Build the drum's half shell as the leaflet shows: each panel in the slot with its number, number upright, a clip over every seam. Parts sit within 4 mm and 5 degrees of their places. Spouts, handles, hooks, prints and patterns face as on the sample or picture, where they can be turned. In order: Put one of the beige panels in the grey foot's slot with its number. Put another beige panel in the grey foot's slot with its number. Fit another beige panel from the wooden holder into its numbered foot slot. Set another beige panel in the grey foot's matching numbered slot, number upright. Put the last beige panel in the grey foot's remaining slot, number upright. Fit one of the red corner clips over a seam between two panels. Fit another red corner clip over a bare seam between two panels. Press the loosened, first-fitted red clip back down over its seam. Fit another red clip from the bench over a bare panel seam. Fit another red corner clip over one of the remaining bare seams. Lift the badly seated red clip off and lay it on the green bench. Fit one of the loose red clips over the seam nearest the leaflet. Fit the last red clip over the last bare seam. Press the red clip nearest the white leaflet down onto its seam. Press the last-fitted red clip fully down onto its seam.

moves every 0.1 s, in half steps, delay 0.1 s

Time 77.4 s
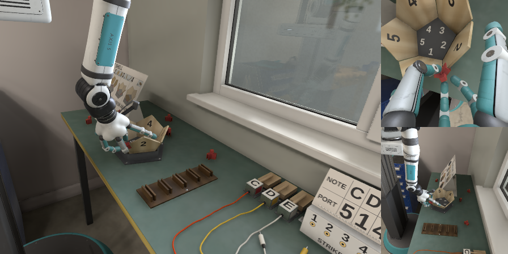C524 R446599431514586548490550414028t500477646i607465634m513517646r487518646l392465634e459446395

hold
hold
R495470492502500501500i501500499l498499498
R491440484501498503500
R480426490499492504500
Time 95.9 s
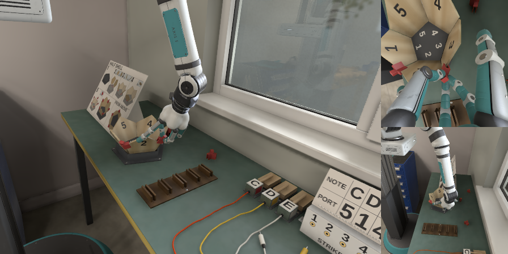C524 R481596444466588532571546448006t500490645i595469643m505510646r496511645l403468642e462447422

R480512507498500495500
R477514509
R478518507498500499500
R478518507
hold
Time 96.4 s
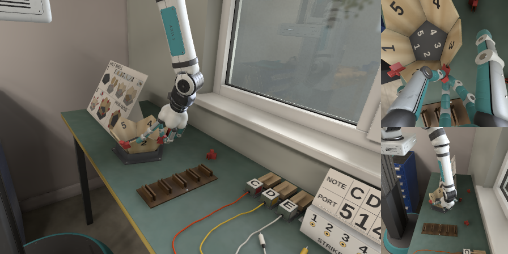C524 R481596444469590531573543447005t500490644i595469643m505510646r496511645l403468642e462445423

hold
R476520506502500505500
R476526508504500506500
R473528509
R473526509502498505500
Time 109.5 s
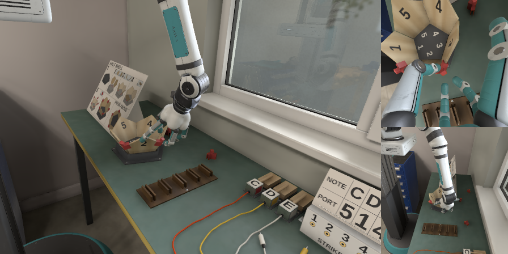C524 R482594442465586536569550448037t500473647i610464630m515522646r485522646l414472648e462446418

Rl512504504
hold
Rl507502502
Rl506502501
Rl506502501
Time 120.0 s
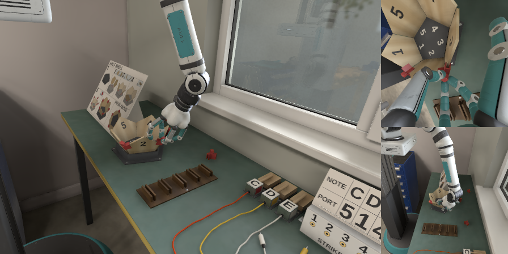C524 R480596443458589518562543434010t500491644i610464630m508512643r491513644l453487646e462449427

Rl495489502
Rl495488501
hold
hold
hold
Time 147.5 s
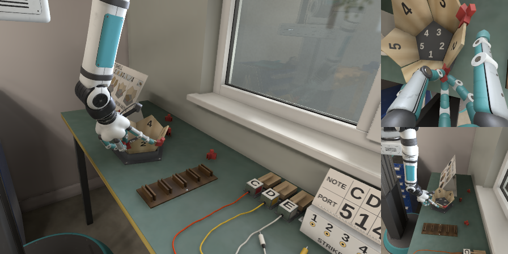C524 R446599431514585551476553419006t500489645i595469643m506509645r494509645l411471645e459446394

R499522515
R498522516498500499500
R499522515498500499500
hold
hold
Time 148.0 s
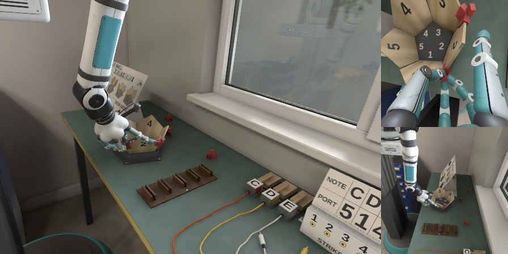C524 R446599432516585550476553419005t500488645i595469643m506509645r494509645l411471645e459447394

R500524517
R499526519498502499500
hold
hold
R498518512
R497510507
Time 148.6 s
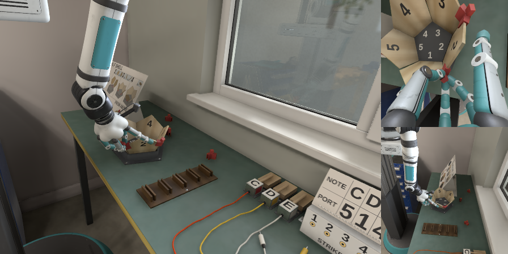C524 R446600432518585550476553419004t500489644i595469643m504510645r496509644l411471645e459448395

R496506505
R495502502
R495502502
R495502502
hold
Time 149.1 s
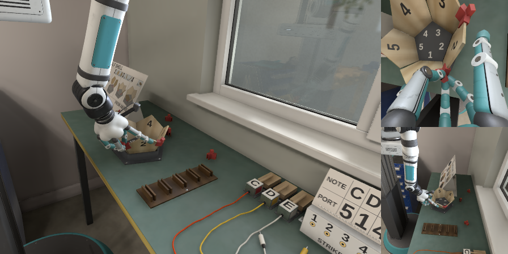C524 R446599432517585550476552418004t500490644i595469643m504511646r496509645l411471645e459447394

hold
R493500502497502492500
R491498501493504485500
R490496503492504486500
R489496502494504493500t500524482m487477481r513481483
R487500499500504496500
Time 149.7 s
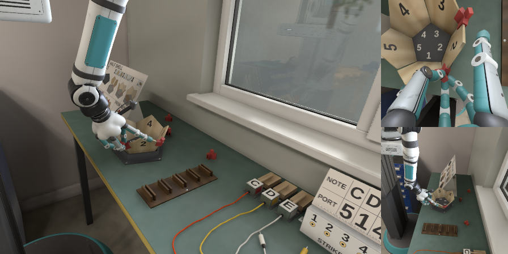C524 R446599432525585546478551417005t500490644i595469643m504511646r495509645l411471645e459448395

R487504495504504495500
R489506496504500495500
R490506498503498499500t500526481m486479482r513480484
R493510502502496505500
R495512502505494510500
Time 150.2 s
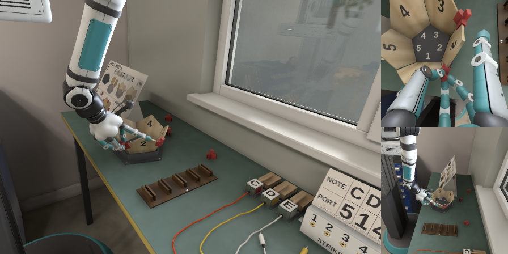C524 R445599431529583547479553418006t500488645i595469643m506510646r495509645l411471645e459451392

R496516500505494510500
R497518501505494508500
R497520501
R499522504500498504500
hold
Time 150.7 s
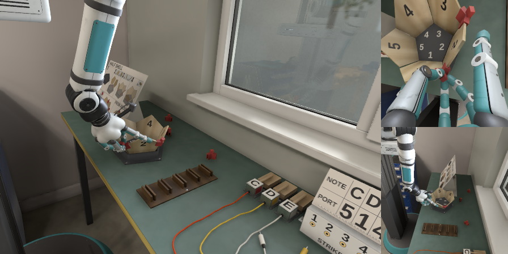C524 R445600431522582553479557420005t500487646i595470643m506508645r495507644l411471645e458450389

hold
R495508507494502500500
R493500506488504498500
R496498505487502499500
R498498506489500502500
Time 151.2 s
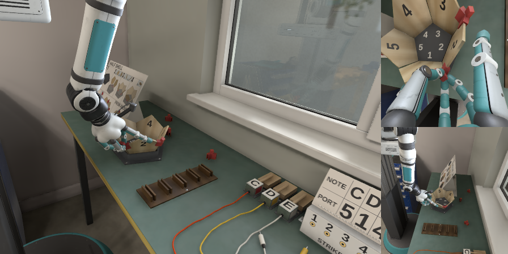C524 R445599431523584550479554419005t500487646i595470643m506508645r495507644l411471645e458449391

hold
hold
hold
Rt500514492i503499498m492489492r507490493
Rt500501500i501500500m500499500r500499500
Rt500499500m500501500r500501500
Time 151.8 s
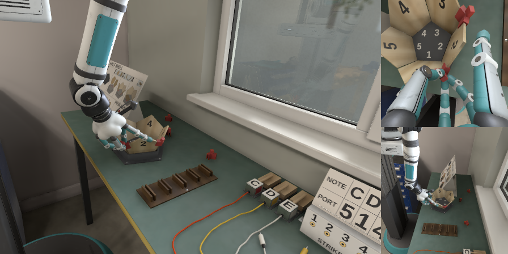C524 R446599432522586546478550416006t500487646i595470643m506509646r495508645l411471645e459448396

R497502501m500500499
Rt500499499m499500499r500500499
Rm500500499r499501500l498499499
Rt500495500i504498497m503504499r495505500l494498497
Rt500490501i510496493m504506500r493508501l487496492
Rt500490501i512496491r494506501l484495490
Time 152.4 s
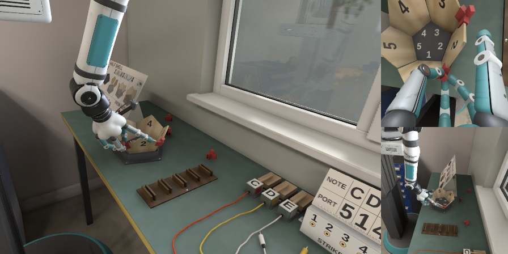C524 R445599432522586546478550416013t500484645i596469643m509512646r493512645l409470644e459448396

Rt500496501i512496491m503504501l487496491
Rt500501500i508498493l490496492
Ri504499496l493498494
Ri504499497
Rt500501500
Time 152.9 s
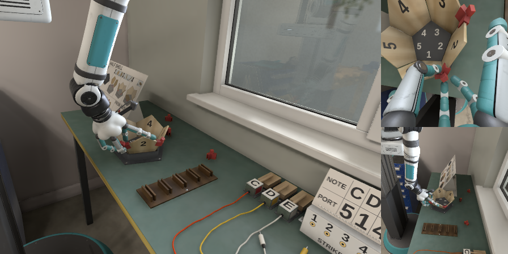C524 R445599432522586546478550416028t500477646i610465632m513518647r487517646l390464632e459448396

Ri502499498l499499499
R497484492
R492456482
R494438493502492501500
R503434525505476498500
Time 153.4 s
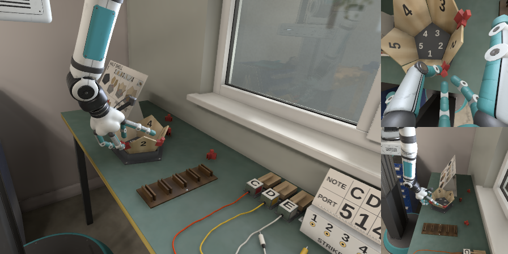C524 R445593430522586546479550416027t500478646i613464629m513518647r487517646l387463629e458443393

R515442555507462494500
R528452573505450491500
R538462579503440486500
R548468576503436482500
R553474569502434477500
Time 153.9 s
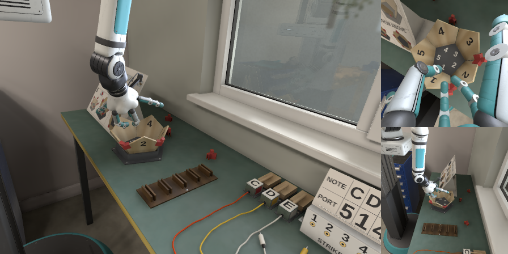C524 R452580447506583555521553418027t500478646i613463629m513518647r487517646l387463629e457427409

R556478562501432475500
R556484556497432473500
R557486554495434473500
R559488553496434471500
R561490549494434470500
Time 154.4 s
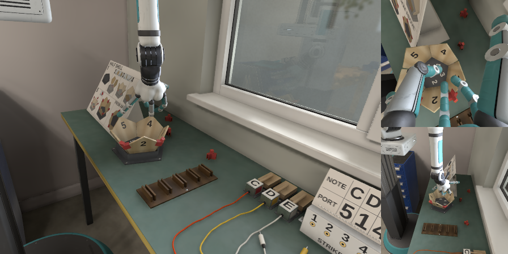C524 R467575464491585552577539450027t500478646i613463629m513518647r487517646l387463629e454422427

R556494549492436471500
R554498550492436471500
R548508553489436472500
R541516556485436473500
R531528559482436474500
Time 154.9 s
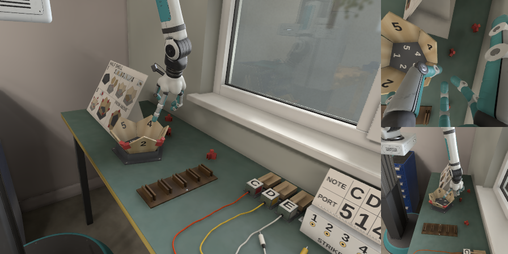C524 R482576478487592537599512506027t500478646i613463629m513518647r487517646l387463629e452424441

R520542561481434478500
R509556561480436480500
R496566561478442479500
R485572556480448480500
R479572550483454483500
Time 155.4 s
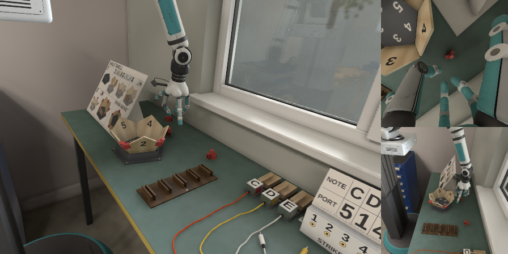C524 R486591494492599511580500560027t500478646i613463629m513518647r487517646l387463629e449437460

R477564538488464487500
R479552528491474490500
R484534515494484493500
R493514506
hold
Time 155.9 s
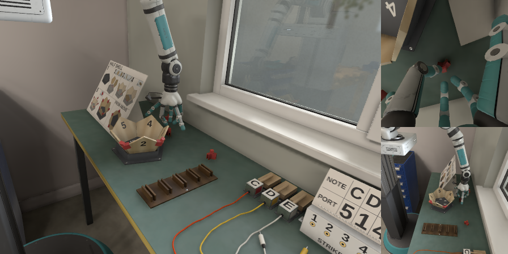C524 R481605503500600500561500579027t500478646i613463629m513518647r487517646l388463629e444452473

R500498496500500500500
R500498496
hold
R499506497
R499524497
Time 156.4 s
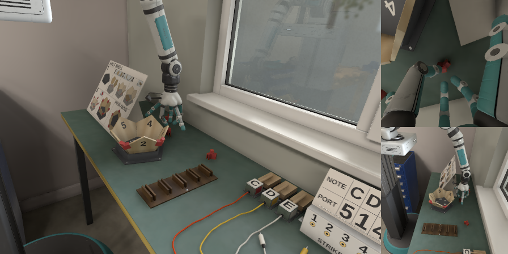C524 R481606503500600500561500579027t500478646i613463629m513518647r487517646l388463629e444452473

R500534496500498500500
R500532496
R499522497
R501508498
hold
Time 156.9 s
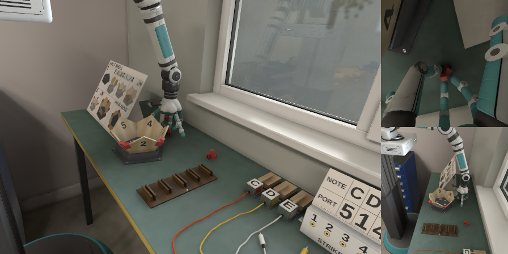C524 R481613502500600499560501580027t500478646i613463629m513518647r487517646l388463629e444460473

R501498498
hold
Rt500503500m498496500r502498500
Rt500505500m497495500r503496500
Rm497495499
Rt500505500m496495499r503496500
Rt500505500m496496500r503496500
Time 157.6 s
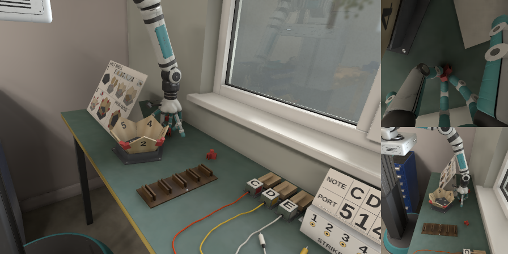C524 R481613502500600499560500580019t500482646i613463629m511514647r489515647l388463629e444460473

Rt500505500m497496500r503496500
Rt500505500m497496500r503496500
Rt500500499m500499500r503495500
Rt500506496i499500501m496495496r504495496
Rt500517489i495501504m490487490r509488490l503501502
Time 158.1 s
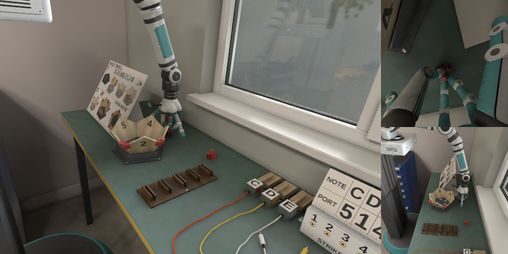C524 R481613503500600500560500580010t500487647i613463629m508511648r492510648l388463629e444460473

Rt500522486i494502505m488484487r511486487l506502505
Rt500520487i494502505m489485488l506502505
R499482497i494502505m489485488l506502505
R500456496t500519487i494502505r511485488l506502505
R501436485495502509500t500520487i494502504m488485488r512485488l506502504
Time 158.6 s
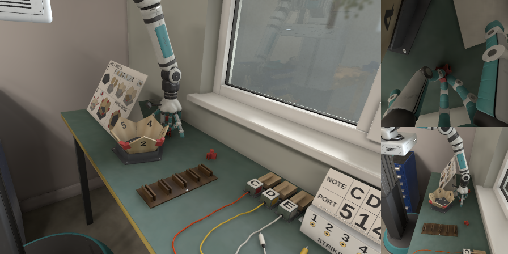C524 R481612502500600499560500580006t500489646i606465635m507509646r493509646l394465635e444459473

R502430467483502521500t500520486i494502504m488484487r512485487l506502504
R503434452476504529500t500522485i494502504m487483486r513483486l506502504
R506444445472504534500t500524483i493502504m486481484r514481484l506502504
R504462444472504534500t500524482i493502504m485480483r515481483l506502504
R504480450473504531500i494502503m485481483
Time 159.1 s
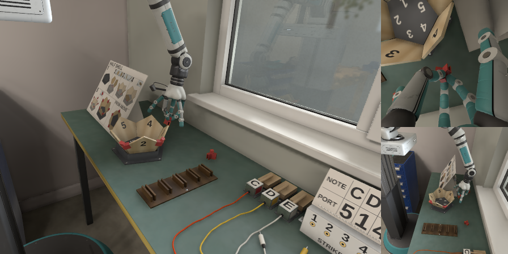C524 R482595493481597484560524576005t500490645i596468641m506508646r493509646l403468641e446450469

R501492458477504526500i495502502
R500500466483502521500
R500502478491502514500
R500500489
hold
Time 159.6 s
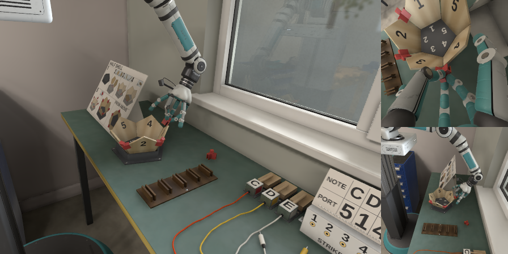C524 R482593483460586469554550568004t500490645i589471645m506508646r494509646l407469644e449463465

hold
hold
R496502499508494501500
R493506495516488502500m484482483r514480482l499500499
R494508493513492501500
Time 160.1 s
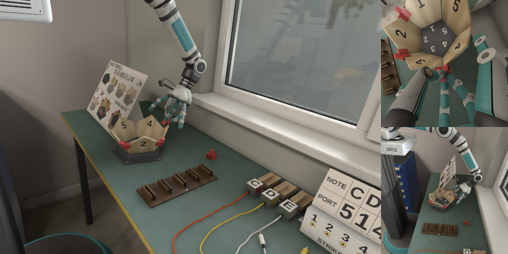C524 R481593483460587471551548571004t500490645i589471645m506508646r494509646l407470644e449463465

R493508495506498500500l500501500
R495506496502500501500l502501501
R493506495
R491504495498498495500
R487500495497496492500
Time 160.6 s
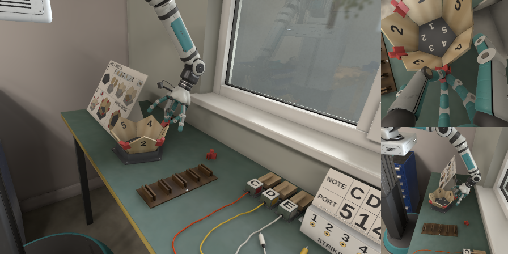C524 R481595482461588474550544575004t500490645i589471645m506508645r493509645l409470644e450461464

R484500496496494494500
R488502498494494493500
R493502497
Rm484483484l502500500
hold
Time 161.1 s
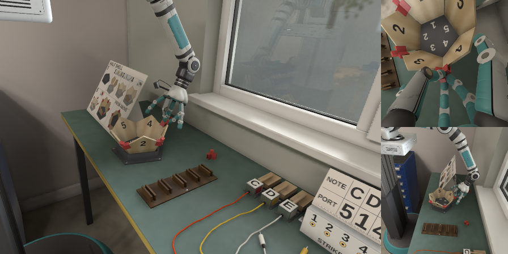C524 R479594483467589469549544575004t500490645i589471645m506508646r493509645l410471645e448457467

hold
R492506493
R490510492
R488514491
R487516489
R485514488497500501500t500525481m486481483r514480484
hold
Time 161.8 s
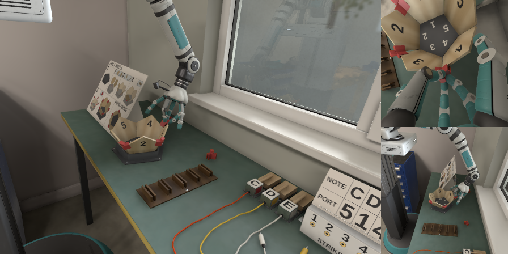C524 R479595483468590470549543575004t500490645i589471645m506508645r493509645l411471645e448457467

hold
R487514489499500502500
hold
hold
R492506488
R494498489
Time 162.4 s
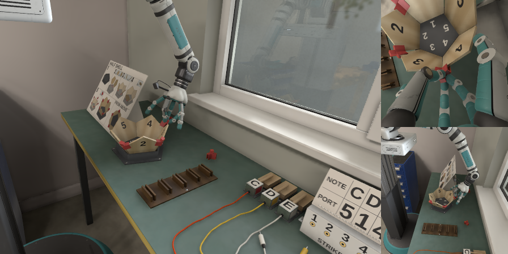C524 R479595483468590470549543576004t500490645i589471645m506508645r493510645l411471645e448457467

R493496491
R492498493
R491502495500500500500
R490504494501500498500
R488506491
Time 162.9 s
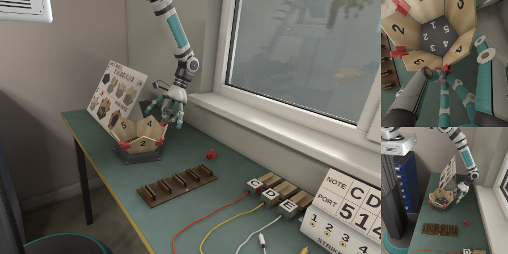C524 R479594483468590470550543576004t500490645i589471645m506508646r493510645l411471645e448456467

R486510491498500499500
R485514488498500499500
R483518487500500500500
R482518485
R484516485
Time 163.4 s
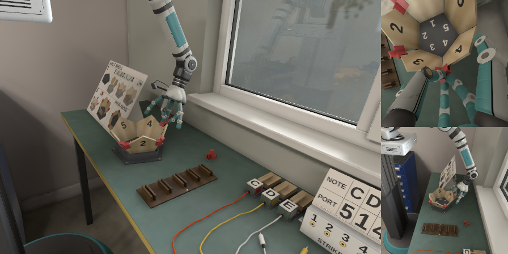C524 R479595483471591471551540576004t500490645i589471645m506508645r493510645l411471645e448454468

hold
hold
R482518485
R483522483
R481524482
R479524481
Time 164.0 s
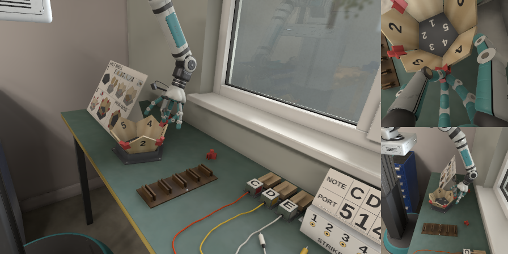C524 R478595483472591471551540576004t500490645i589471645m506507645r494510645l411471645e448454468

hold
hold
R480524484
R479526483
R479528483
R479528481
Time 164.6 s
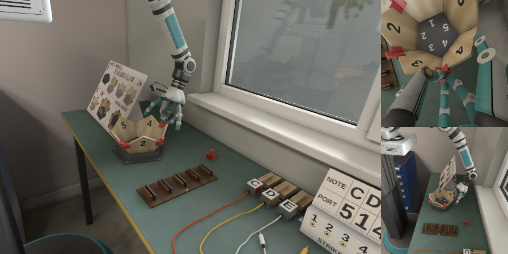C524 R478596482472591471551540576004t500490645i589471645m506507645r494510645l411471645e448455468

R479528481
R479526481
R479524481
hold
hold
